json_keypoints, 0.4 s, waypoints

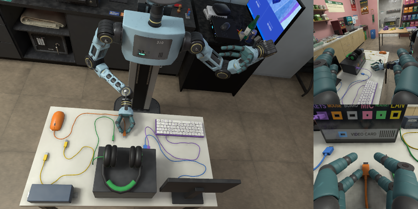R 457 -107 30, 96 0 -28, 0 -100 0, 29, tips 19 -23 131, 19 23 131, -19 13 130, -19 -13 129. L 295 344 483, 40 -91 -7, -91 -39 -14, 112, tips 19 66 131, 19 -66 131, -19 -66 131, -19 66 131. Base. Camera 982 -114 1084, -56 15 -82, 2 99 17
{"right": {"points": [341.9, -107.4, 63.8, 457.1, -82.4, 30.5, 457.3, -131.6, 30.4], "thumb": [18.6, -22.6, 131.2], "index": [18.6, 22.8, 131.1], "middle": [-18.6, 12.9, 129.6], "ring": [-18.6, -13.2, 129.4]}, "left": {"points": [247.4, 453.7, 491.3, 235.2, 318.6, 473.6, 355.2, 369.4, 492.4], "thumb": [18.6, 66.1, 131.0], "index": [18.6, -66.2, 131.0], "middle": [-18.6, -66.2, 131.0], "ring": [-18.6, 66.1, 131.0]}, "base": [0.0, 0.0, 0.000]}

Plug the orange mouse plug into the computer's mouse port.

{"right": {"points": [366.4, -76.9, 114.8, 481.6, -52.1, 81.4, 481.8, -101.2, 81.4], "thumb": [18.6, -22.5, 131.2], "index": [18.6, 22.6, 131.1], "middle": [-18.6, -10.7, 116.8], "ring": [-18.6, 10.4, 116.6]}, "left": {"points": [246.7, 454.2, 491.3, 234.4, 319.0, 473.7, 354.5, 369.8, 492.5]}}
